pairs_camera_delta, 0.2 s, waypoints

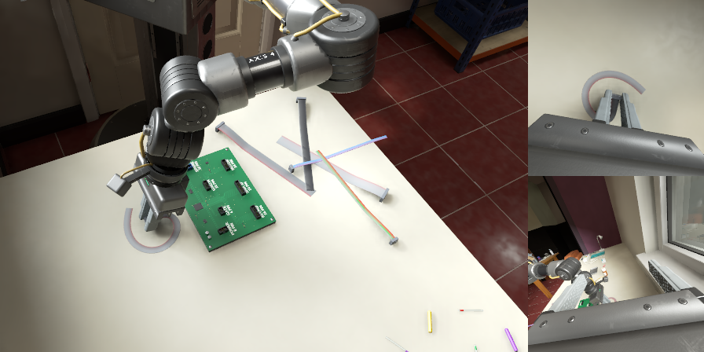R -399 -243 632, 43 79 -44, -90 34 -28, 110. L -207 77 823, -36 67 65, -49 -73 48, 17. Camera 745, 10 -59 -80

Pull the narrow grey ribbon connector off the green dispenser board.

R: position x=+0 y=+0 z=+0 | L: position x=+0 y=+0 z=+0 grip=+19
